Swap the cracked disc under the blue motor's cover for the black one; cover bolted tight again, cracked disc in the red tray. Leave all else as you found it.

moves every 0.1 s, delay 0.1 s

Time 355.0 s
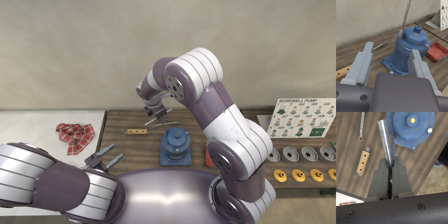C557 R494668349512599508552501415009e516560307 L445684315569517571572500430056e400606274

R513498507497497506500
R509500504498497504500
R506501502498501503500
R504501500498502503500
R503501500499501503500
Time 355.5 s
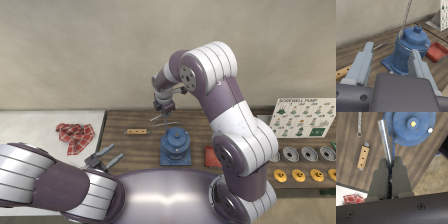C557 R498669352504600503552501414009e520560310 L444684314569517571572500430056e400606273

R502500499499500502500
R501499499499497501500
R501498499499486501500
R501498498500477501500
R501498498500482501500
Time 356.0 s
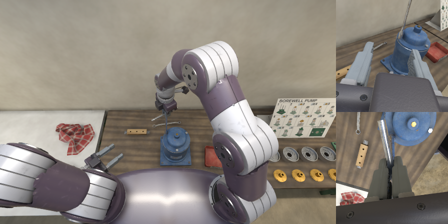C557 R499669353501600501562501421009e521560310 L444684314569517571572500430056e400606273

R501499498499492501500
hold
hold
R501499498500477500500
R501498498500454499500
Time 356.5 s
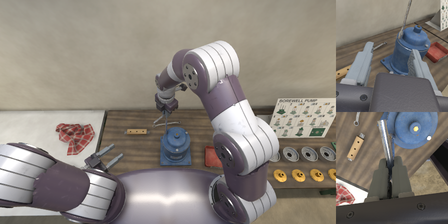C557 R499669352500600501573501431009e521560310 L444684314569517571572500430056e400606273

R501498498499444499500
R501499499499447499500
R502499499499465499500
R502499498
R502498498500498500500
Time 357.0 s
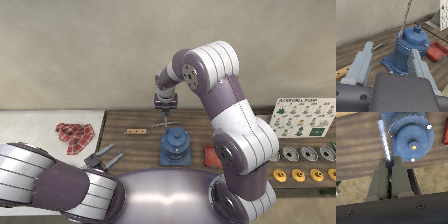C557 R499669353500600501600500504009e521560311 L444684314569517571572500430056e400606273

hold
hold
R501499498499500499513
hold
hold
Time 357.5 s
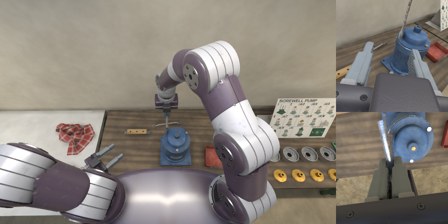C557 R499669352500600501600500504011e521560311 L444684314569517571572500430056e400606273

R502499499
R502497499
R501487499
R499477497499501501500
R491477491499507501500
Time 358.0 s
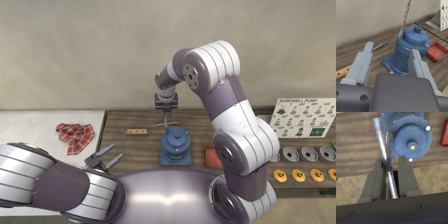C557 R499666352500600501600500504022e522558309 L444684314569517571572500430056e400606273

R482482484500514501500
R476493479500518500500
R475502479500519500500
R485513486499519500500
R496518495499517501500
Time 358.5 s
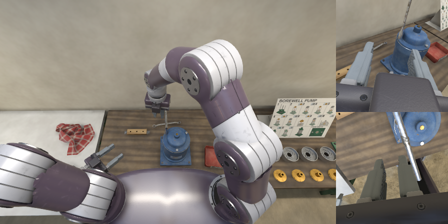C557 R489661345500600501598500481022e518555304 L444684315569517571572500430056e400606274

R502514500500511501500
hold
hold
hold
R511502490500507500478
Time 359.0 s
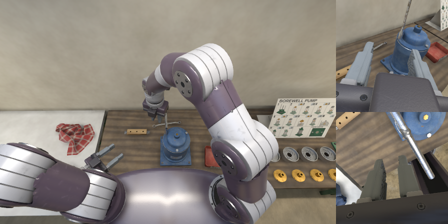C557 R488666344500600500594500465022e516558305 L444684314569517571572500430056e399606273

R524505484500515500500
R541503490500518500500
R551500502500519500500
R547499522500519500500
R534500540500518500500
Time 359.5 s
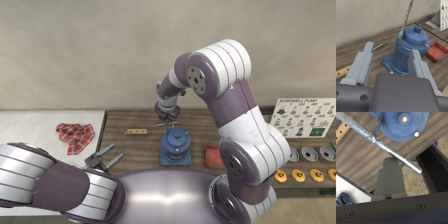C557 R505668342499600500580501441000e526555306 L445684315569517571571500430056e400606274

R509500551500518499500
R485499551500518499500
R463499537500518499500
R450499516501518500500
R450498489501519500500
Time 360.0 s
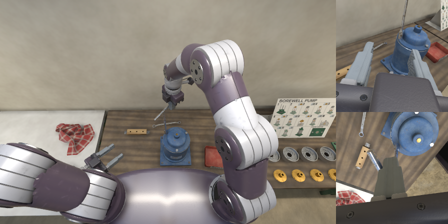C557 R500668363500600499557499418000e521565316 L444684314569517571572500430056e399606273

R459498466501519500500
R480498451501518501500
R503499446500518501500
R528499455500518501500
R546499471499518500500
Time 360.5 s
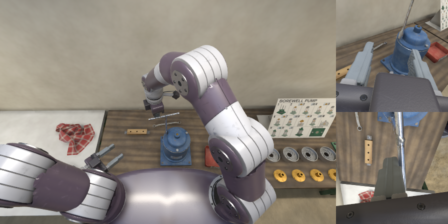C557 R489668345500600501526501403000e518557305 L445684315569517571571500430056e400606274

R553499496499518500500
R550500519499519500500
R533500540499519500500
R512500551499518499500
R487499549500518499500
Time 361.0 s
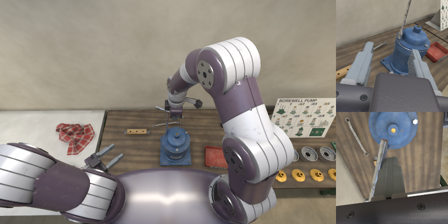C557 R509667351499600500492500400000e527558311 L444684315569517571572500430056e399606274

R466499539501518499500
R452499516501518500500
R448499492501518500500
R459498468501519501500
R477499452501519501500
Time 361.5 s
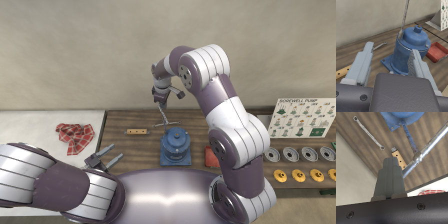C557 R492668362501600500463500407000e518565314 L444684314569517571572500430056e400606273

R504499447500518501500
R527499453499518501500
R545499472499518501500
R554499493499518500500
R549499518499518499500
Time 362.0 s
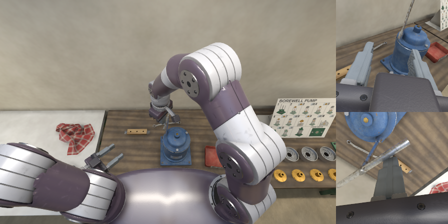C557 R499667341500600501432500427000e524555304 L445684315569517570571500430056e400606274

R536500539500519499500
R513500550500519500500
R490499552500518500500
R467499539500518499500
R452499519501518499500
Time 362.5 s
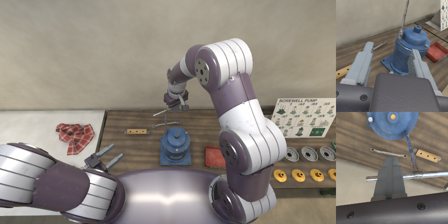C557 R508667359500600500413500451000e526560313 L444684315569517571572500430056e399606273

R449499492501519500500
R457499470501518501500
R477499453501518501500
R500498446501518501500
R526499454500519501500
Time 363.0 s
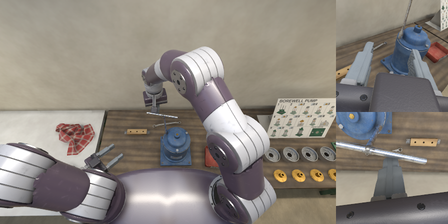C557 R487667350501600501401501485000e516560307 L445684314569517571572500430056e400606273

R544499468499519501500
R553499493499518500500
R551499517499518500500
R536500538499519500500
R518500550500518499500
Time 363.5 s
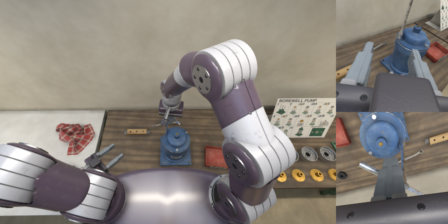C557 R506667344500600500401500516000e526555305 L444684315569517571572500430056e399606274

R502500544500514499500
R493500530500510499500
R493499514501505500500
R498498504501502500500
hold
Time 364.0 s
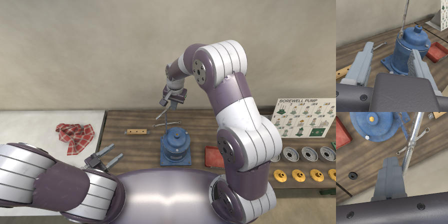C557 R508667361501600499407501538000e527562314 L444684314569517571572500430056e400606273

hold
hold
hold
R500500500
R501500500
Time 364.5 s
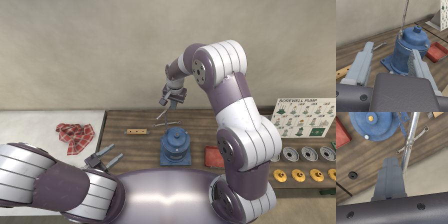C557 R508667361501600500407501538000e526562314 L444684315569517571572500430056e399606273

hold
hold
hold
R503489497500500500540
R501479495500500500540
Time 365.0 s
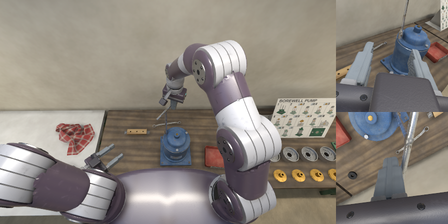C557 R508667362501600500407501538000e527562315 L444684315569517571572500430056e400606273

R490477490500500500529
R479483485
R476489485
R479495489
R489498494500500501500
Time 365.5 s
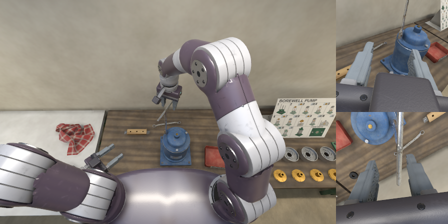C557 R500658357501600500407501538044e523557309 L444684315569517571572500430056e400606274

hold
R502500499
hold
hold
hold
